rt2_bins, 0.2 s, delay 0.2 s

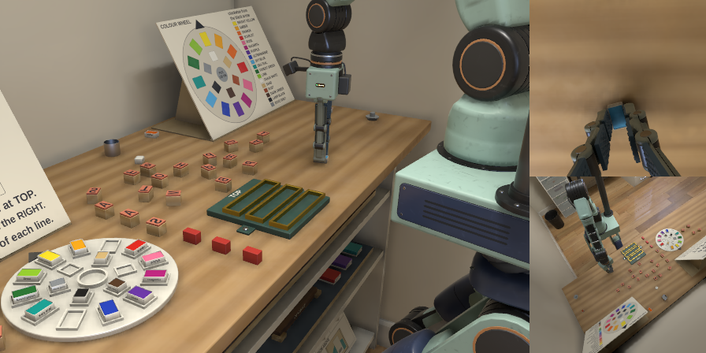R 392 -66 28, 1 0 -100, 41 -91 0, 18. Base. Camera -229 817 435, 61 -69 -40, -75 -66 0

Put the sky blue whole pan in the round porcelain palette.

0 126 140 147 128 128 120 233 128 128 128
